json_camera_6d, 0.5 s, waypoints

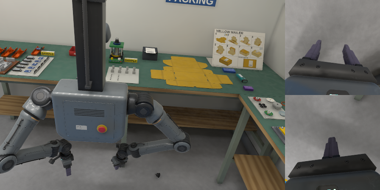R -176 487 1540, -29 70 65, 83 -15 54, 0. L -494 488 1493, -9 85 51, -51 -48 72, 68. Base. Camera 1501, 9 -85 -51
{"right": {"position": [-0.176, 0.487, 1.540], "rotation": [-0.473, -0.695, 0.542, 0.830, -0.146, 0.538], "gripper": 0.000}, "left": {"position": [-0.494, 0.488, 1.493], "rotation": [-0.858, 0.197, -0.474, -0.506, -0.480, 0.716], "gripper": 0.068}, "base": [0.000, 0.000, 0.000]}

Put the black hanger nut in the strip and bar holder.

{"right": {"position": [-0.175, 0.487, 1.541], "rotation": [-0.473, -0.694, 0.542, 0.830, -0.146, 0.538], "gripper": 0.000}, "left": {"position": [-0.493, 0.488, 1.494], "rotation": [-0.858, 0.197, -0.474, -0.506, -0.480, 0.716], "gripper": 0.068}, "base": [0.087, -0.110, 0.002]}
